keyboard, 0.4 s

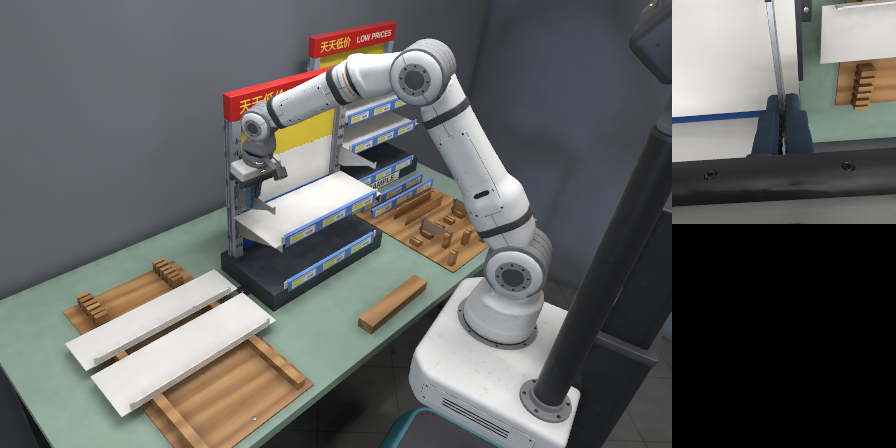R -149 684 1067, -12 98 12, -70 0 -72, 3. Base. Camera 937, 5 57 82, 100 -8 0

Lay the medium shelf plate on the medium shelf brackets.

> z20
